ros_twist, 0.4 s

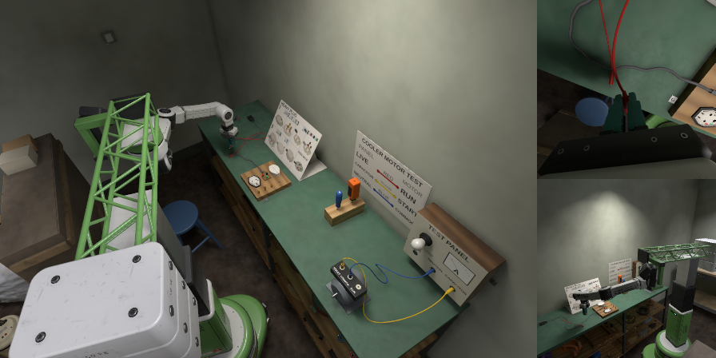R 817 -312 127, 1 0 -100, -64 -77 -1, 11. Base. Camera -690 -313 1336, 69 -8 -72, -23 -97 -10

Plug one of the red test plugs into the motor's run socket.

twist: {linear: {x: -0.002, y: 0.003, z: 0.241}, angular: {x: -0.11, y: -0.16, z: 0.04}}
gripper: {position: 0.000}
cmd_vel: {linear: {x: 0.000, y: 0.000}, angular: {z: 0.000}}
